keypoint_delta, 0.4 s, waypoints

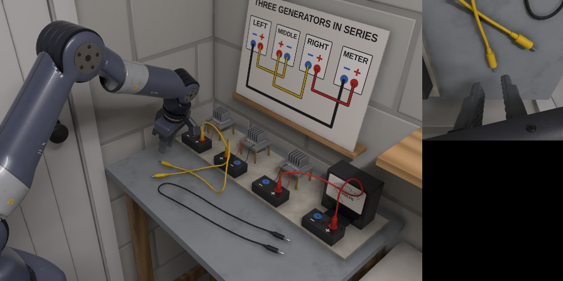R -130 687 997, -25 95 20, -50 5 -87, 25. Camera 760, 0 56 83, 100 0 0

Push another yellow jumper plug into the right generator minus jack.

R506522500484498497484494497
